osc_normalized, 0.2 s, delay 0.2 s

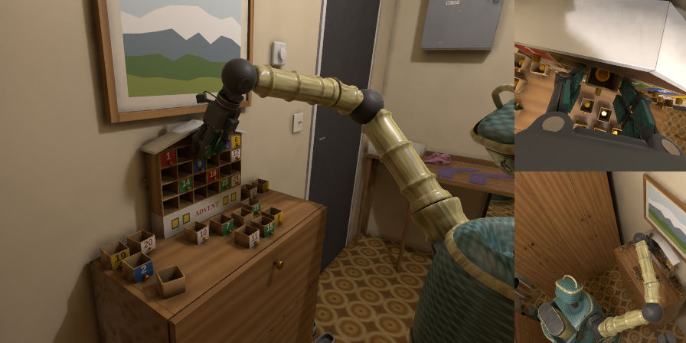R 781 -140 245, 47 -14 -87, -28 -96 0, 61. Camera 368 634 468, 30 -90 -32, -94 -33 3

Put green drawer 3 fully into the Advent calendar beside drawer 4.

[-0.080, 0.028, -0.025, 0.000, 0.000, 0.000, -0.09]
